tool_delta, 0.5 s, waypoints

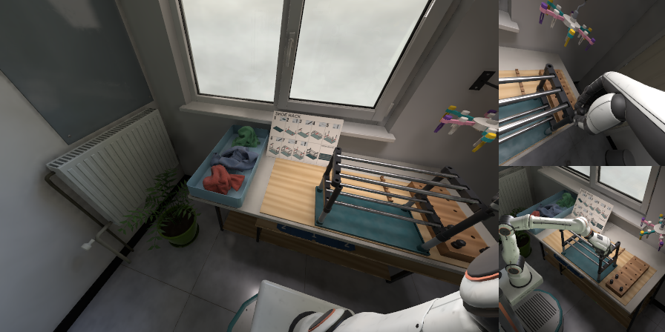R 705 390 270, 4 100 1, 94 -4 35, 12, tips 21 50 176, 33 83 178, 8 84 178, -15 60 80, -31 59 72. Base. Camera 731, 0 68 74, 100 0 0

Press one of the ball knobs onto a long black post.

R500499507500500500488t502517495i498490496m500492496r500500500l501500500 B500500500
